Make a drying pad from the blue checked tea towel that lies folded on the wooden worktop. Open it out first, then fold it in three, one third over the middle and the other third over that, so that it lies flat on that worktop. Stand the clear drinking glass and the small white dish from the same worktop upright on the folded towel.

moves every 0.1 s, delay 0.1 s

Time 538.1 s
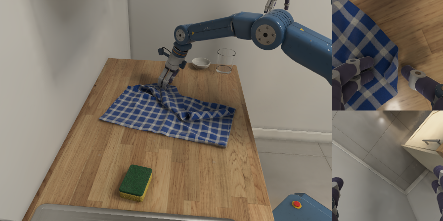C536 R632599594497600492421493439126t500425646i512574647m488574647e681569534 L502651508472595511551506586039t500529645i512472647m488472647e580569447

Lt500501500
hold
L511511489
hold
L511510489t500501501
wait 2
Lt500495500i500505500m500505500
Lt500494500
Li500505500m500505500
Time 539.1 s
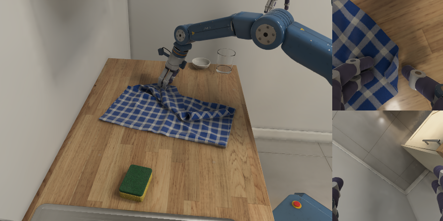C536 R632599594497600493421493439126t500425646i512574647m488574647e681569534 L502651508472595511551505586039t500529646i512473647m488473647e580568447

Lt500494500i500505500m500505500
Lt500494500i500505500m500505500
Lt500494500i500505500m500505500
Lt500494500i500505500m500505500
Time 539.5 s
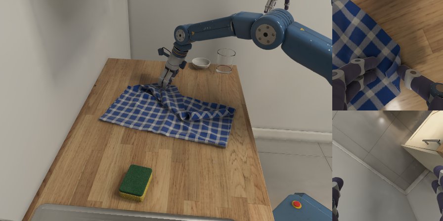C536 R632599594497600493421493439126t500425646i512574647m488574647e681569534 L502651507472595510551506586026t500521646i512479647m488477647e580568447

Lt500494500i500505500m500505500
Lt500494500i500505500m500506500
Lt500494500i500505500m500501500
Lt500494500i500505500
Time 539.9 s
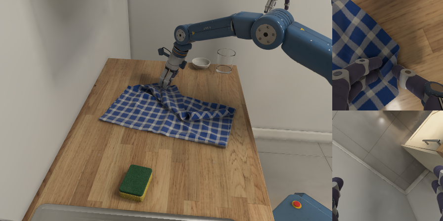C536 R632599594497600493421493439126t500425646i512574647m488574647e681569534 L502651507472595510551506586015t500514646i512485647m488479647e580568447

Lt500494500i500506500
Lt500494500i500506500
Lt500494500i500506500
Lt500494500i500506500
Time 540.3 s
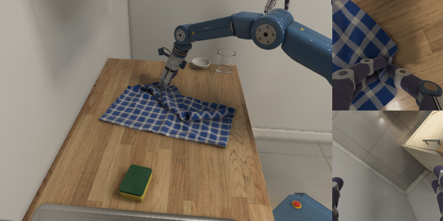C536 R632599594497600492421493439126t500425646i512574647m488574647e681569534 L502651507472595510551506586005t500507646i512491647m488479647e580568447

Li500506499
Li500508499
Lt500494497i500506497m500504499
Lt500491495i500509496m500506498
Lt500490494i500509495m500507498
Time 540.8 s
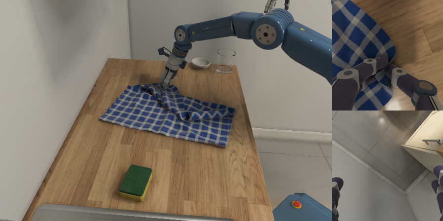C536 R632599594497600493421493439126t500425646i512574647m488574647e681569534 L502651507472595510551506586001t500504647i512493649m488479647e580568447

Lt500491496
hold
hold
hold
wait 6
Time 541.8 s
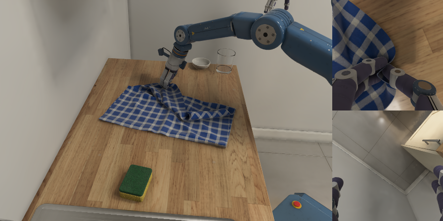C536 R632599594497600492421493439126t500425646i512574647m488574647e681569534 L502651508472595510551506586000t500501645i512491648m488485645e580568447

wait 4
L510505489
L509497488
L507490485t500494497i500510496
L506487482t500496498i500508497m500498501
L506492483t500497498
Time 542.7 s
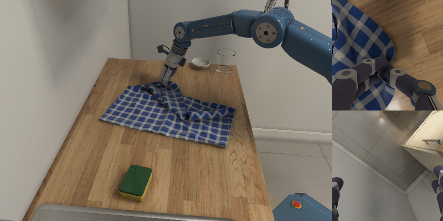C536 R632599595497600492421493439126t500425646i512574647m488574647e681569534 L501647507472595511551506586000t500501645i512491648m488485645e580566446

L508501486
hold
hold
hold
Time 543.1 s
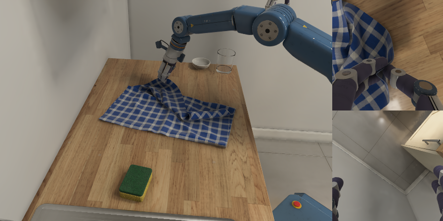C536 R632599594497600493421493439126t500425646i512574647m488574647e681569534 L500642505472595511551506586000t500502645i512492648m488484646e579565445

hold
L510507489499500498500
L505499488503500500500
L498488484507500502500
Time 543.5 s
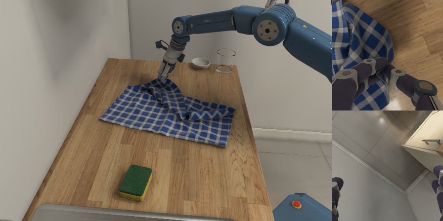C536 R632599595497600492421493439126t500425646i512574647m488574647e681569535 L500642505472595512551505586000t500502645i512492648m488484646e579564444

L490477478509501503500
L481470471509501503500
L474471466511501502500
L470478462512501501500
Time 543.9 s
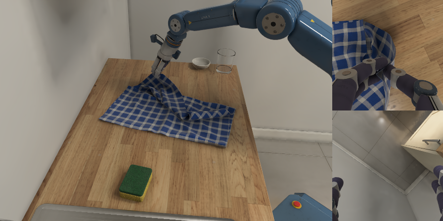C536 R632599594497600492421493439126t500425646i512574647m488574647e681569535 L493631498468591525553495585000t500502645i512492648m488484646e578555435

L468486461513501502500
L465491459512501505500
L466501459509500506500
L467509460507499506500
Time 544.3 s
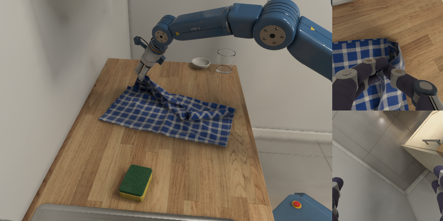C536 R632599594497600492421493439126t500425646i512574647m488574647e681569535 L478626484465584541555483581000t500502645i512492648m488484646e571555419

L471520464506499505500
L475527467506499506500
L479533470506499506500
L485532476506499506500
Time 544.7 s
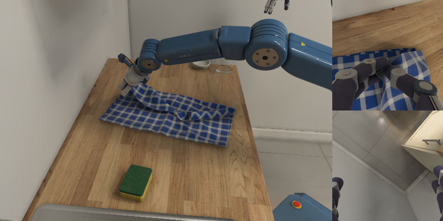C536 R632599595497600492421493439126t500425646i512574647m488574647e681569535 L464636471459577549556479580000t500502645i512492648m488483646e565566412

L492526482505500505500
L498518488505500505500
L502509492
L504502494501499502500
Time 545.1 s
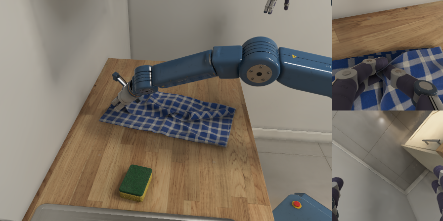C536 R632599594497600492421493439126t500425646i512574647m488574647e681569535 L459646466455570555558477578000t500502645i512492648m488483646e562576410

hold
hold
L506497495
hold
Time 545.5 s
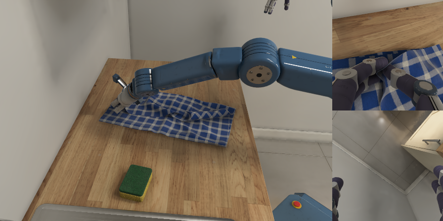C536 R632599594497600492421493439126t500425646i512574647m488574647e681569535 L459647466454570555558477578000t500502645i512492648m488483646e562577410

hold
Lt500499499i500505498m500499500
Lt500509501i500496499m500496501
Lt500519501i500487499m500494501
Lt500522500i500484499m500494501
hold
